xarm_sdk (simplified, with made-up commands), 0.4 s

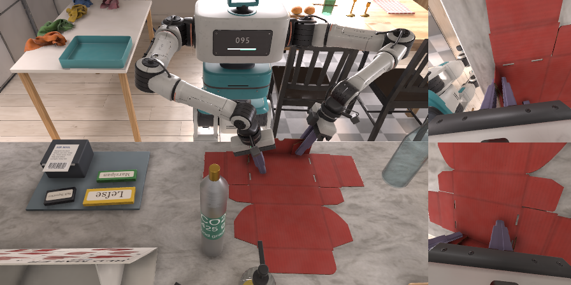R 467 63 15, -4 34 -94, -5 -94 -33, 0. L 387 206 29, -1 -32 -95, 100 -5 0, 14. Base. Camera 1107 -127 776, -71 3 -70, 2 100 2
right.set_servo_cartesian([466.8, 63.4, 15.5, -160.5, 3.3, -1.9])
right.set_gripper_position(0)
left.set_servo_cartesian([387.0, 205.6, 28.5, 179.9, 18.6, 87.3])
left.set_gripper_position(94)
base.move(0.0, 0.0, 0.0)

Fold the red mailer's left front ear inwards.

right.set_servo_cartesian([466.8, 63.5, 0.1, -161.0, 3.8, -1.9])
left.set_servo_cartesian([388.1, 205.4, 26.8, 180.2, 19.2, 87.3])
left.set_gripper_position(0)
base.move(0.0, 0.1, 0.0)
